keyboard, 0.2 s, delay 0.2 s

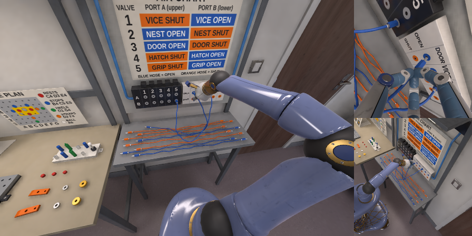R 114 352 594, -17 67 72, 75 -38 53, 1, tips 0 -6 147, 7 5 147, -7 7 148. Base. Head -10 41. Camera 617, 0 66 75, 100 0 0

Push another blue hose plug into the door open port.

-
